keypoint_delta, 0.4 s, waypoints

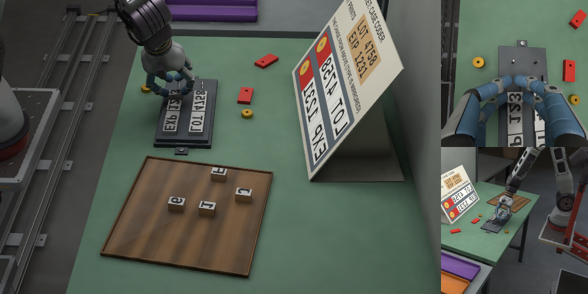R -110 868 1384, 16 90 41, 99 -15 -5, 2, tips 18 -11 143, 18 7 142, -18 21 147, -18 -20 147. Camera 927, 0 60 80, 100 1 0

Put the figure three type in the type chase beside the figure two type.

R499506500502500500493502500t500500500i500500500m500485495r500515495
